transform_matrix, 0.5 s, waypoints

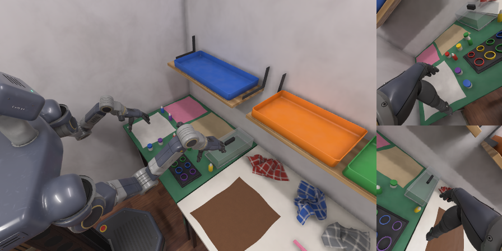R 582 -167 205, 0 0 -100, 100 0 0, 96, tips 15 -12 123, 21 106 124, 4 106 125, -13 107 122, -28 104 102. L 406 253 163, 0 0 -100, -100 0 0, 96, tips 15 12 123, 21 -106 124, 4 -106 125, -13 -107 122, -28 -104 102. Base. Camera 233 -584 915, 37 62 -69, 82 -56 -6
right matrix: 0.000 1.000 -0.002 0.582 1.000 0.000 -0.002 -0.167 -0.002 -0.002 -1.000 0.205; gripper: 0.096; thumb: 0.015 -0.012 0.123; index: 0.021 0.106 0.124; middle: 0.004 0.106 0.125; ring: -0.013 0.107 0.122; little: -0.028 0.104 0.102
left matrix: 0.000 -1.000 -0.002 0.406 -1.000 0.000 -0.002 0.253 0.002 0.002 -1.000 0.163; gripper: 0.096; thumb: 0.015 0.012 0.123; index: 0.021 -0.106 0.124; middle: 0.004 -0.106 0.125; ring: -0.013 -0.107 0.122; little: -0.028 -0.104 0.102
base: 0.000 0.000 0.000

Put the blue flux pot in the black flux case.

right matrix: 0.000 1.000 -0.001 0.582 1.000 0.000 -0.002 -0.167 -0.002 -0.001 -1.000 0.199
left matrix: 0.000 -1.000 -0.001 0.406 -1.000 0.000 -0.002 0.253 0.002 0.001 -1.000 0.157
